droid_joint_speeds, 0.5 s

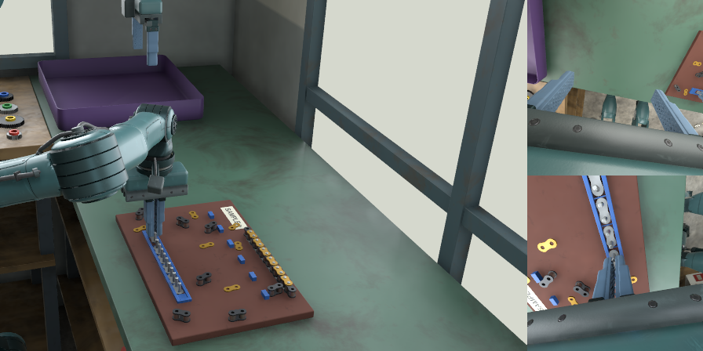R joints 119 39 -115 107 -70 78 -28, 431 -157 43, 0 0 -100, -100 1 0, 4. L joints 140 23 -127 64 -45 100 -150, 507 202 267, 0 0 -100, 0 -100 0, 110. Torso joints 266. Base. Camera 127 -1281 727, 38 82 -44, 92 -39 7

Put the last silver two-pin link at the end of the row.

[-0.01, 0.01, 0.00, 0.01, -0.01, -0.01, 0.00, 1.00, 0.00, 0.00, 0.00, 0.00, 0.00, 0.00, 0.00, 0.00, -0.001, 0.000, 0.000, 0.000]
